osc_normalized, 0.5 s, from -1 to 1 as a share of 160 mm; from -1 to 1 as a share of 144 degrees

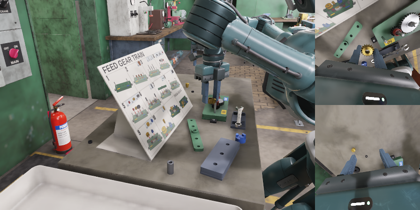R 410 -380 988, 0 0 -100, -99 16 0, 68. L 329 8 962, 0 1 -100, -70 -72 0, 36. Base. Camera 260 812 1274, 29 -88 -39, -95 -30 -2

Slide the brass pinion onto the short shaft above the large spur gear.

[0.000, 0.000, 0.000, 0.000, 0.000, 0.000, -0.24, -0.068, -0.689, 0.039, 0.001, -0.002, -0.089, 0.52, 0.000, 0.000, 0.000]
